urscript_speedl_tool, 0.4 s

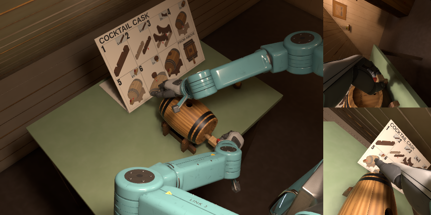R 45 826 641, 0 100 1, -54 -1 84, 0, tips 64 95 80, 23 80 105, 4 84 111. L 191 866 504, -32 85 41, -73 6 -68, 17, tips 15 -31 124, 21 -63 125, 4 -64 125. Base. Camera 1705, 1 80 60, 100 -1 0

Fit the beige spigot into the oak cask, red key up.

speedl(in_tool([-0.004, -0.013, 0.002, 0.00, 0.00, 0.00]), a=5) # right
rq_move(255) # right
set_thumb([0.000, 0.000, 0.000]) # right
set_index([0.000, 0.000, 0.000]) # right
set_middle([0.000, 0.000, 0.000]) # right
speedl(in_tool([0.000, 0.000, 0.000, 0.00, 0.00, 0.00]), a=5) # left
rq_move(249) # left
set_thumb([0.000, 0.000, 0.000]) # left
set_index([0.000, 0.000, 0.000]) # left
set_middle([0.000, 0.000, 0.000]) # left
set_base([0.000, 0.000, 0.000])
